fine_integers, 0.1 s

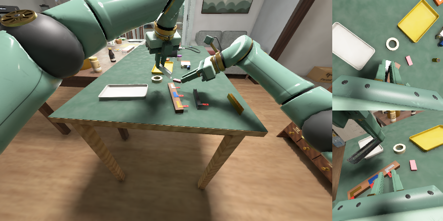R 784 19 69, 11 82 -56, 99 -14 0, 22. L 795 129 118, 34 23 -91, 59 -80 2, 12. Camera 329 15 278, 74 14 -66, 18 -98 0
78434,1948,6873,-17616,-15326,-9352,2161,79480,12936,11837,-28119,-9324,-6208,1172

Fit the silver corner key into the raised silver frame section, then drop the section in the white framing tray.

78882,1798,6661,-17266,-15619,-9266,2161,79460,12942,11856,-28129,-9319,-6230,0
